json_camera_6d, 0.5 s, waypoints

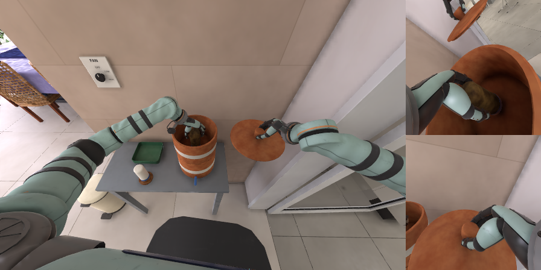R 216 -8 515, -51 35 78, 43 -68 59, 28, tips 12 19 105, 17 60 105, 3 57 106. L -39 3 649, -1 66 76, -97 18 -16, 57, tips 13 -4 105, 18 -74 106, 3 -75 106. Base. Head 7 47. Camera 757, 0 -65 -76
{"right": {"position": [0.216, -0.008, 0.515], "rotation": [-0.742, -0.641, -0.195, 0.434, -0.682, 0.589], "gripper": 0.028, "thumb": [0.012, 0.019, 0.105], "index": [0.017, 0.060, 0.105], "middle": [0.003, 0.057, 0.106]}, "left": {"position": [-0.039, 0.003, 0.649], "rotation": [0.240, 0.735, -0.634, -0.971, 0.177, -0.163], "gripper": 0.057, "thumb": [0.013, -0.004, 0.105], "index": [0.018, -0.074, 0.106], "middle": [0.003, -0.075, 0.106]}, "base": [0.000, 0.000, 0.000], "head": [0.122, 0.821]}

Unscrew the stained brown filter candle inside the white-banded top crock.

{"right": {"position": [0.218, -0.009, 0.513], "rotation": [-0.741, -0.638, -0.208, 0.426, -0.687, 0.589], "gripper": 0.013, "thumb": [0.015, 0.041, 0.098], "index": [0.017, 0.047, 0.102], "middle": [0.004, 0.048, 0.102]}, "left": {"position": [-0.038, 0.001, 0.648], "rotation": [-0.435, 0.681, -0.589, -0.900, -0.326, 0.289], "gripper": 0.038, "thumb": [0.013, -0.015, 0.105], "index": [0.018, -0.063, 0.106], "middle": [0.003, -0.062, 0.106]}, "base": [0.000, 0.000, 0.000], "head": [0.115, 0.819]}
